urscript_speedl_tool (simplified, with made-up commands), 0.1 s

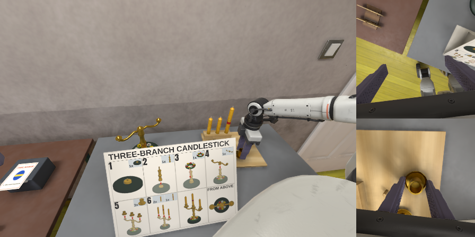R 305 559 472, 0 100 0, -8 0 -100, 44. L -380 215 124, 0 100 0, 79 0 61, 128. Base. Head -38 37. Camera 598, 0 60 80, 100 0 0

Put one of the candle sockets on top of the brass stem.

right: speedl(in_tool([0.000, 0.000, 0.000, 0.00, 0.00, 0.00]), a=5)
right: rq_move(219)
left: speedl(in_tool([0.000, 0.000, 0.000, 0.00, 0.00, 0.00]), a=5)
left: rq_move(0)
set_base([0.000, 0.000, 0.00])
set_head([0.00, 0.00])
